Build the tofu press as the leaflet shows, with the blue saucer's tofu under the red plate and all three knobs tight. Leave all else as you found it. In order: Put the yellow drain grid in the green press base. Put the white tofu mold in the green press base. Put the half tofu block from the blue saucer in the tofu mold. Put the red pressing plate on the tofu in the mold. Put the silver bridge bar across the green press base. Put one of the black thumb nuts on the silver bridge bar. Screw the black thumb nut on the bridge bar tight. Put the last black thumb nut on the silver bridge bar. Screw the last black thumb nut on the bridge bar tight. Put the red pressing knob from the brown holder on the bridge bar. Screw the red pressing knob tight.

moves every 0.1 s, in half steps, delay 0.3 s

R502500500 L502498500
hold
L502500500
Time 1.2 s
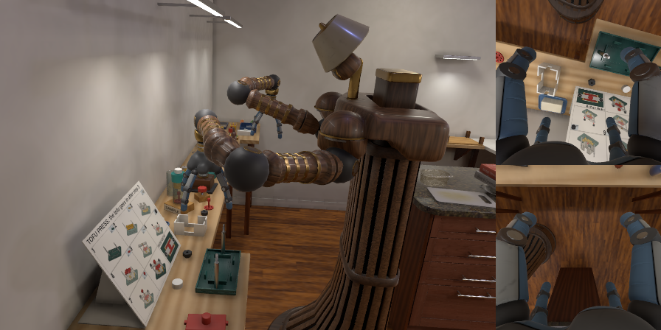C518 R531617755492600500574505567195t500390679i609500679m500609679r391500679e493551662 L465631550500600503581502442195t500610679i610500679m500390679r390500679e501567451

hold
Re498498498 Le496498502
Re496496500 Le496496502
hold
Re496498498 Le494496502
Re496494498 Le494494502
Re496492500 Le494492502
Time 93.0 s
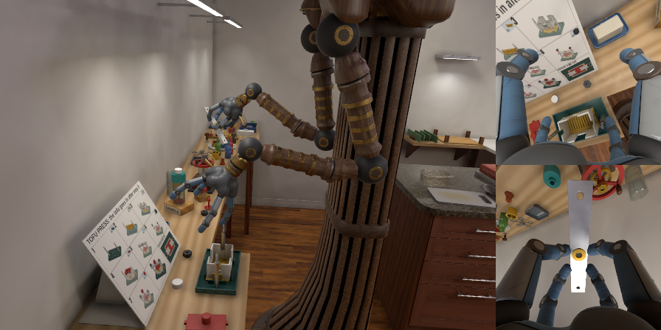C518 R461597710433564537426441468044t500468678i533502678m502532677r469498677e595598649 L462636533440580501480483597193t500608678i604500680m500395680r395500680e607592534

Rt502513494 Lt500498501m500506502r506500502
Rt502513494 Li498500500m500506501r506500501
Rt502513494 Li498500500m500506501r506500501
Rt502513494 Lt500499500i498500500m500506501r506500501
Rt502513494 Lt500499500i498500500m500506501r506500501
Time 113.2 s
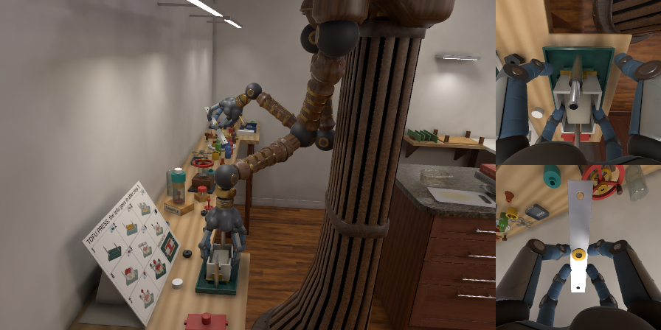C518 R461597710433564537426441468044t500468678i533502678m502532677r469498677e595598649 L483671519497600491574509567130t500593679i574500679m500444679r445500679e558580595

Rt502513494 L500436496t500488500i488500500m500512500r512500500e500494506
Rt502513494 L500424492500498502500t500488500i488500500m500512500r512500500e496494506
Rt502513494 L501422480502496504500t500488500i488500500m500511500r506500500
Rt502513494 L500426462502496506500t500488500i487500500m500505500r505500500
Rt502513494 L497438440500494510500t500488500i487500500m500504500
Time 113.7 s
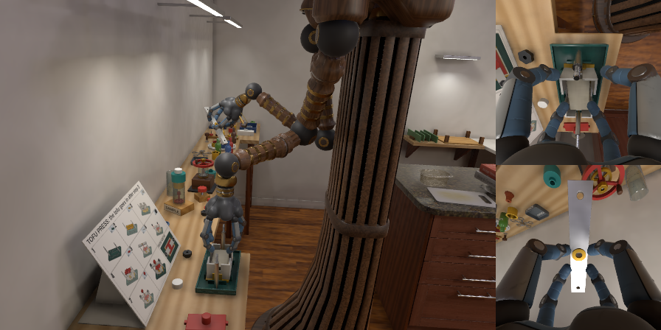C518 R461597711433564537426441468044t500468678i533502678m502532677r469498677e595598649 L483657518496599491574509567084t500565679i556500679m500461679r463500679e559578598

Rt502513494 L496452418499490514500t500488500i487500500e472522465
Rt502513494 L495464402499488514500t500488500i487500500e468530450
Rt502513494 L493474394497486514500t500487500i494500500e465534438
Rt502513494 L491486391499486512500t500487500i495500500e464536426
Rt502513494 L491496389502486504500t500497499i493500498m500505498r506500498e462542406
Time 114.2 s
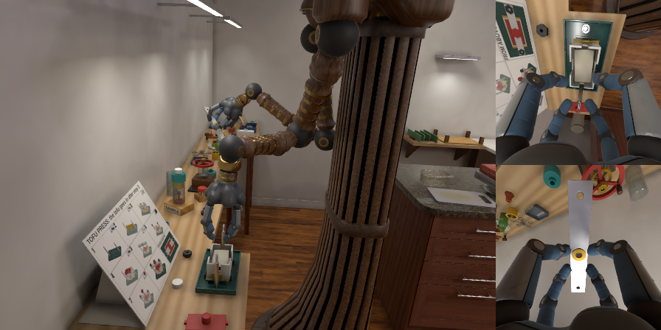C518 R461597710432564537426441468044t500468678i533502678m502532677r469498677e595598649 L481641501487599490567516572057t500545679i537500679m500468679r468500679e552582591

Rt502513494 L491504391504486496500t500499500i498500500m500499500r500500499e467544386
Rt502513494 L491518401508488492500t500497499i497500499m500502499r502500499e478544375
Rt502513494 L494530412508490490500t500490497i490500496m500509496r508500496e492538373
Rt502513494 L497536430508492490500t500486494i483500491m500517492r517500492e505526392
Rt502513494 L497540446506492492500t500501501i502500501m500498501r498500501e512518410
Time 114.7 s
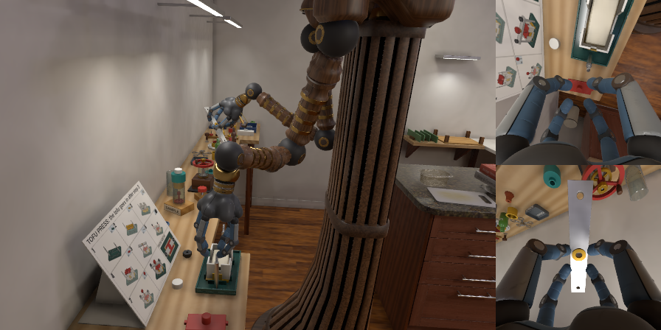C518 R461597710433564537426441468044t500468678i533502678m502532677r469498677e595598649 L478641473488599491557514581045t500535679i530500679m500470678r470500678e543594563

Rt502513494 L496540456506494494500t500505503i511500504m500490504r490500504e518514417
Rt502513494 L498534466504496498500m500488505r488500505e528512423
Rt502513494 L499528478502498498500t500502501e529508443
Rt502513494 L499526484502498500500i502500501e505502470
Rt502513494 L499526484502498500500e480496495
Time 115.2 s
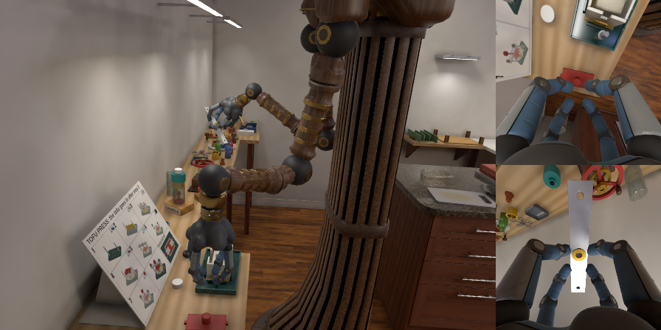C518 R461597710433564537426441468044t500468678i533502678m502532677r469498677e595598649 L477652458497600497552504585041t500531678i530500678m500471678r471500678e548599536

Rt502513494 L497524486502498500500e459492510
Rt502513494 L497522484502498498500e449490516
Rt502513494 L497522484502498498500e451490512
Rt502513494 L501514488e470494505
Rt502513494 Le490498502
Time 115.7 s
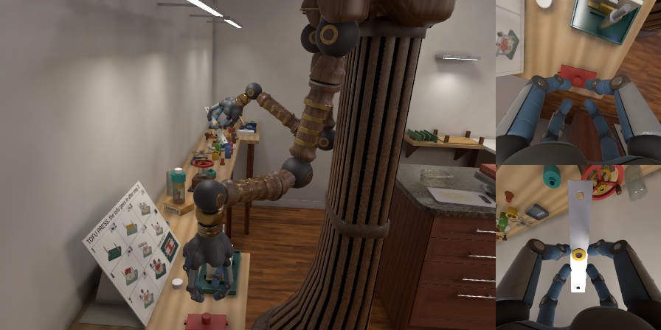C518 R461597710433564537426441468044t500468678i533502678m502532677r469498677e595598649 L476659453499600500551501586043t500532679i532500679m500469678r469500678e541598534

Rt502513494
Rt502513494
Rt502513494
Rt502513494
Rt502513494 L500500502
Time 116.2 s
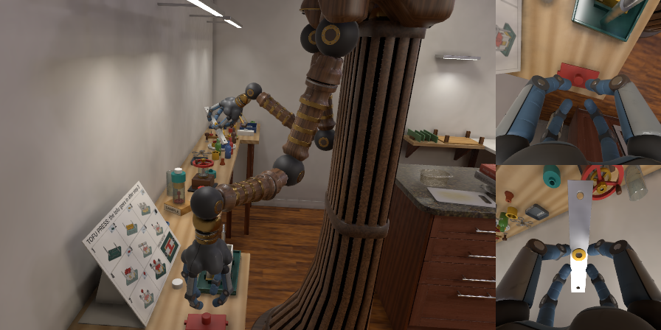C518 R461597710433564537426441468044t500468678i533502678m502532677r469498677e595598649 L476661451500600500550500586043t500532679i532500679m500469678r469500678e538597535

Rt502513494 L502500504
Rt502513494
Rt502513494
Rt502513494
Rt502513494
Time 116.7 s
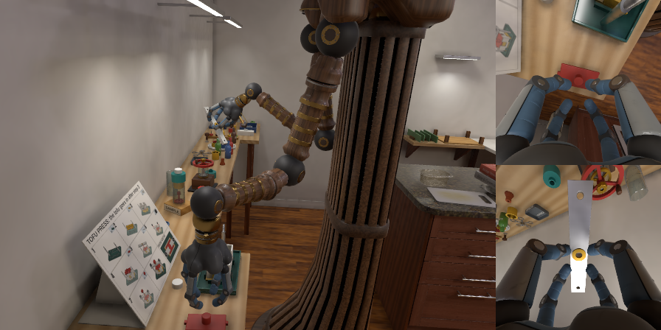C518 R461597710433564537426441468044t500468678i533502678m502532677r469498677e595598649 L476662452500600500550500586043t500532679i532500679m500469678r469500678e539598535

Rt502513494 L502502502
Rt502513494 L502510500
Rt502513494 L502520500
Rt502513494 L502532500
Rt502513494 L502542500
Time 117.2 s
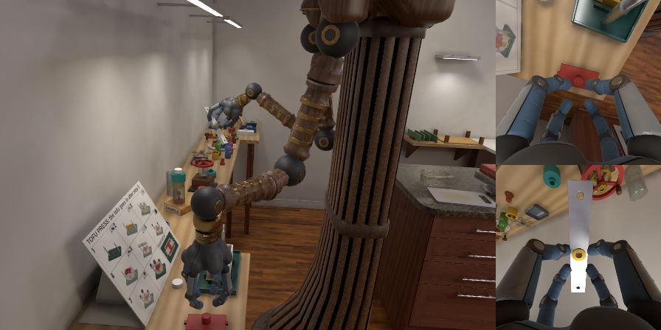C518 R461597710433564537426441468044t500468678i533502678m502532677r469498677e595598649 L476663452500600500550500586043t500532679i532500679m500469678r469500678e539598535

Rt502513494 L504550500500498500500
Rt502513494 L504550502
Rt502513494 L502540500
Rt502513494 L502526500
Rt502513494 L502516500
